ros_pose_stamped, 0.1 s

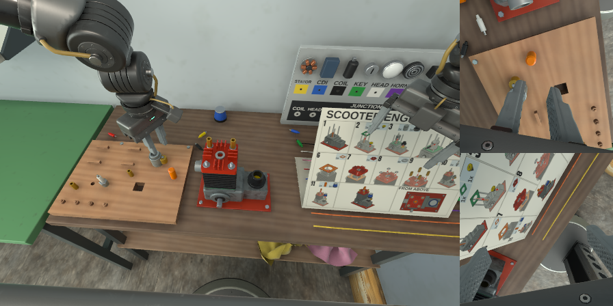R 428 -341 266, 0 0 -100, -76 -65 0, 110. L 472 208 180, 0 0 -100, -85 53 0, 26. Base. Camera 125 3 607, 61 3 -79, 5 -100 0
right_pose: {position: {x: 0.4282, y: -0.3410, z: 0.2659}, orientation: {x: 0.909, y: -0.417, z: 0.000, w: 0.001}}
right_gripper: {position: 0.1100}
left_pose: {position: {x: 0.4725, y: 0.2083, z: 0.1801}, orientation: {x: -0.487, y: 0.874, z: -0.002, w: 0.000}}
left_gripper: {position: 0.0260}
base: {forward: 0.0000, left: 0.0000, turn_left: 0.000}

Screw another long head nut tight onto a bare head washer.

right_pose: {position: {x: 0.4283, y: -0.3409, z: 0.2660}, orientation: {x: 0.909, y: -0.417, z: 0.001, w: 0.001}}
left_pose: {position: {x: 0.4666, y: 0.2520, z: 0.1649}, orientation: {x: -0.557, y: 0.830, z: -0.002, w: 0.001}}
